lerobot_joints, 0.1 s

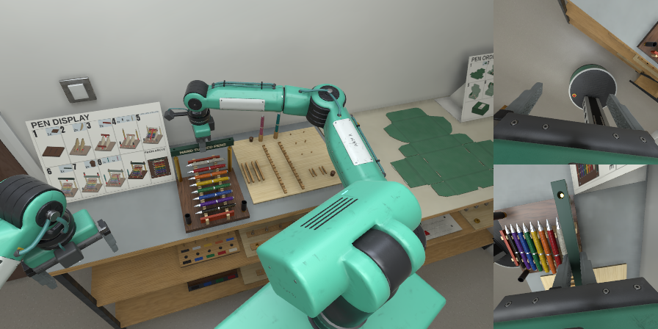R joints 101 28 -99 77 100 -88 -20, 692 -157 177, 0 1 -100, 93 -37 0, 15. L joints 122 62 -91 122 -63 105 -116, 426 283 330, 0 0 -100, 0 -100 0, 110. Torso joints 590. Camera 45 200 915, 50 -44 -75, -63 -78 4
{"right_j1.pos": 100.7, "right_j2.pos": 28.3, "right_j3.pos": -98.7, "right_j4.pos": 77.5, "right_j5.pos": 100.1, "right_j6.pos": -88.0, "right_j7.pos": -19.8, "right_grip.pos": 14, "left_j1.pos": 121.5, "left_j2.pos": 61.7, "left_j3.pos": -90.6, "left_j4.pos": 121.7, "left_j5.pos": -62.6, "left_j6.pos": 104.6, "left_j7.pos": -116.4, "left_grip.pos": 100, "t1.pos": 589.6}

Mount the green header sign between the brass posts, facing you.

{"right_j1.pos": 100.3, "right_j2.pos": 28.5, "right_j3.pos": -98.8, "right_j4.pos": 77.6, "right_j5.pos": 99.8, "right_j6.pos": -87.6, "right_j7.pos": -19.9, "right_grip.pos": 0, "left_j1.pos": 121.5, "left_j2.pos": 61.7, "left_j3.pos": -90.6, "left_j4.pos": 121.7, "left_j5.pos": -62.6, "left_j6.pos": 104.6, "left_j7.pos": -116.4, "left_grip.pos": 100, "t1.pos": 589.7}
